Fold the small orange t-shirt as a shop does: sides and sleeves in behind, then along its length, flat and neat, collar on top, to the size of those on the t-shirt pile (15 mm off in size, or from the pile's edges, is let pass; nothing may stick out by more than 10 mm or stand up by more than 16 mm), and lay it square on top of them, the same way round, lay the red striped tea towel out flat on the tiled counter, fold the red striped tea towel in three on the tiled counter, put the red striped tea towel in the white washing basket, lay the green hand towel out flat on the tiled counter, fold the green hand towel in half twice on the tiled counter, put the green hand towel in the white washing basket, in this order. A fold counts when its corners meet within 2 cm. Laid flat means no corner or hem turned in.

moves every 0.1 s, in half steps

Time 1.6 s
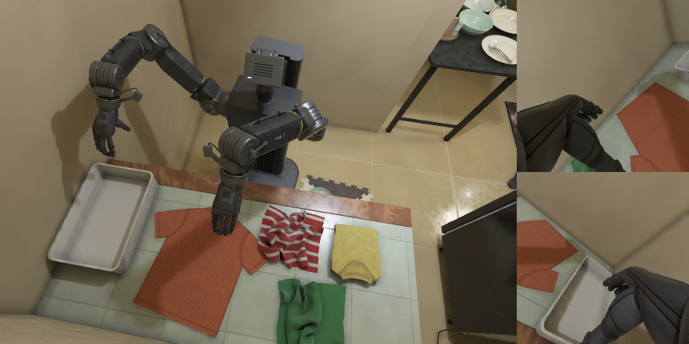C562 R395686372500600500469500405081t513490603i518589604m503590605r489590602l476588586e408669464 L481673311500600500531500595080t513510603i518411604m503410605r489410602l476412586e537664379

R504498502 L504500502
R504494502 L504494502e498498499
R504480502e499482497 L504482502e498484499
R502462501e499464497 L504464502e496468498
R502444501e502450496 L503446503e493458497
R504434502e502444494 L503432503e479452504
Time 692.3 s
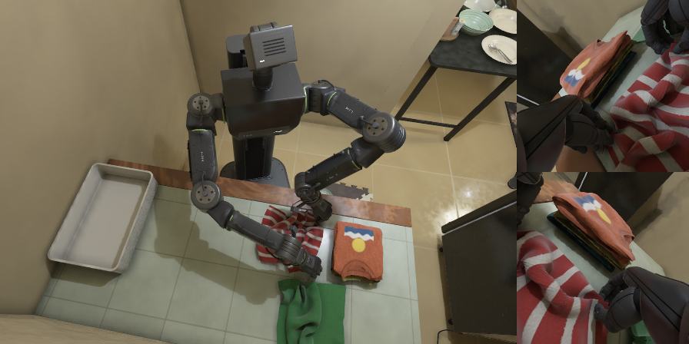C562 R548759294496600501596504471008t514536600i517554604m503558604r490559602l477560592e463708336 L561758336499600500412499548000t513466606i519455606m503459605r489462603l476460591e590662368

R489502506t499493503i500501501m500498501r500494500l500495500
R491502505t499494502l500497500
Rt499495502l500498500
Rr500498500l500498500
Rt500495502
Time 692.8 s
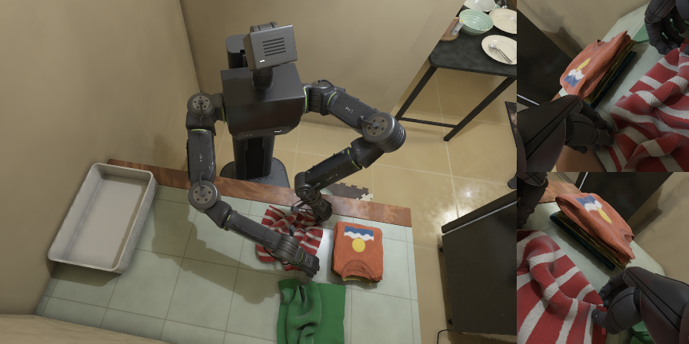C562 R546759295496600501596504471013t513529603i517555605m503556604r490552602l477553592e461708336 L561758336499600500412499548000t513466606i519455606m503459605r489462603l476460591e590662368

Ri500501500
Rl500499500
Rr500499500
R498500504
R498494504
R498486504
R499478502
R499472502
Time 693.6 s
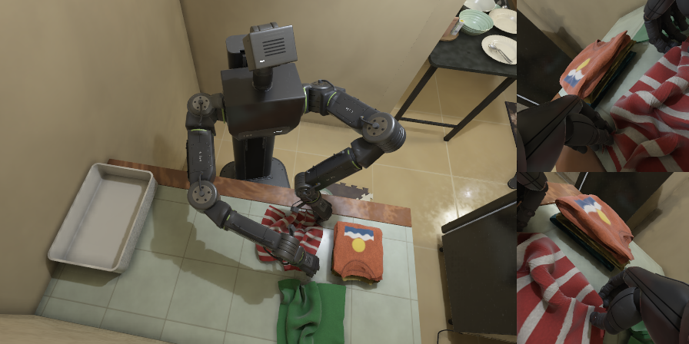C562 R546757295496600501596504471018t513526604i517556605m503556605r490551602l477552592e461707336 L561758336499600500412499548000t513466606i519455606m503459605r489462603l476460591e590662368

R499472502t499493500i500504500m500503500r500508500l500508500
R499478502t499488500i500509500m500509500r500510500l499514500
R499486502t500484500i500514500m500514500r500514500l500516500
Rt500486500i500513500m500514500r500516500l500513500
Rr500511500l502507500
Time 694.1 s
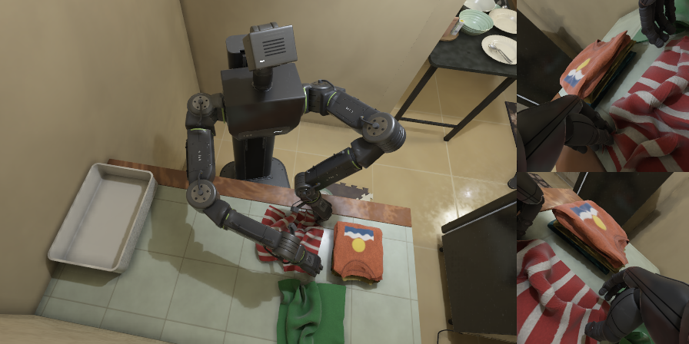C562 R546753295496600501596504471047t512510605i518569605m503569605r490566603l476570592e461705336 L561758336499600500412499548000t513466606i519455606m503459605r489462603l476460591e590662368

Rr500507499
Rl501503499
hold
Rr500501500
R499498502t500506500i500494500m500496500r500495500l500496500
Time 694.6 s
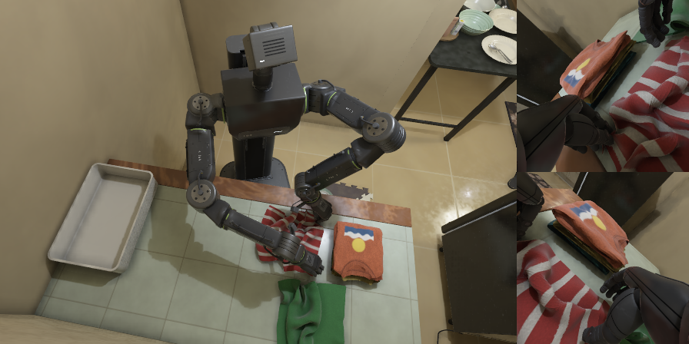C562 R546753295496600501596504471055t512506604i518573605m503573605r490573602l477575591e461705336 L561758336499600500412499548000t513466606i519455606m503459605r489462603l476460591e590662368

R503498499t500511500i500489500m500490500r500489500l500489500
R507498494t500512500i500488500m500488500r500488500l500488500
R508498491t500502500i500499500m500500501r500495500l499495500
R509498489t501512498i500494500m500498500r500496500l500497500
R509498489499500502500t500502500i500498500m500496500l500498500
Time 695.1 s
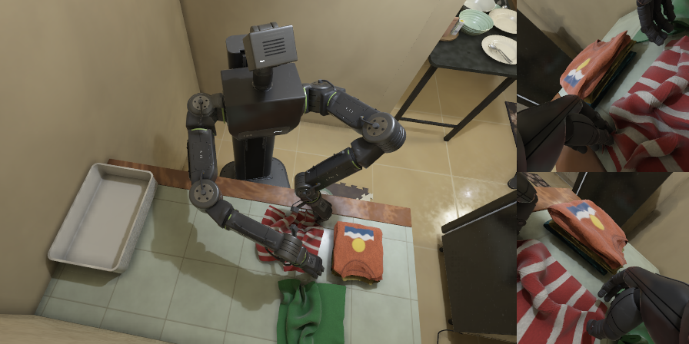C562 R548753293496600501596504471034t512517604i518562605m503566605r490562602l477563592e463705336 L561758336499600500412499548000t513466606i519455606m503459605r489462603l476460591e590662368

R512498488t501507499i500496500m500496499
R512498488t500497501i500500501m500499500
R514498488t500503500i500498500m500499500
R512498488t500498500i500501500m500498500
R511498489t500498500i500501500m500498500
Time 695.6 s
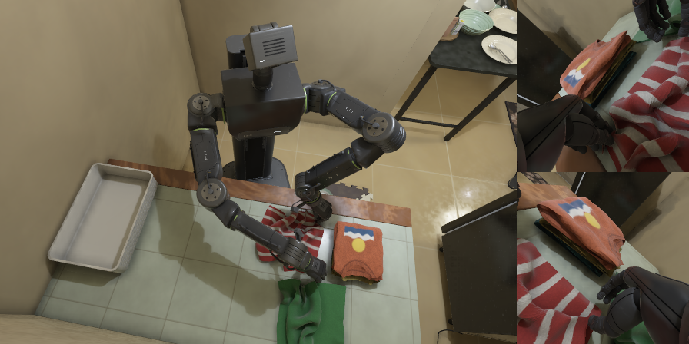C562 R550753290495600501596505472025t513522604i518559605m503561605r490560602l477562592e469705337 L561758336499600500412499548000t513466606i519455606m503459605r489462603l476460591e590662368

R508498491i500501500
R508498492
hold
hold
hold
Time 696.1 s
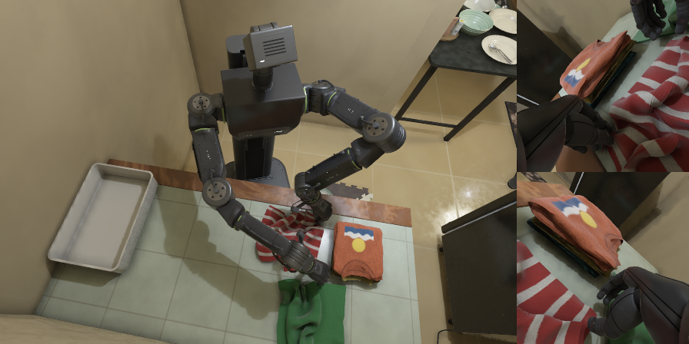C562 R552753288495600501596505471028t513519604i518560605m503560605r490560602l477562592e472705338 L561758336499600500412499548000t513466606i519455606m503459605r489462603l476460591e590662368

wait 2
R499504502
R499508502
R499510502
R498510504
R498510504
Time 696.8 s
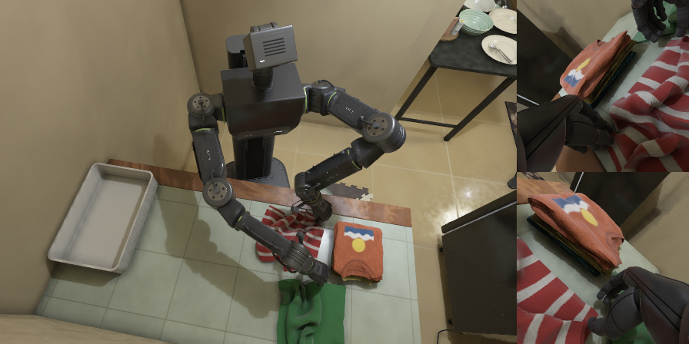C562 R552754288495600501596505471028t513519604i518559605m503560605r490560602l477562592e473706338 L561758336499600500412499548000t513466606i519455606m503459605r489462603l476460591e590662368

R498510504
R497510501
R497510501
R497510503
R496508505
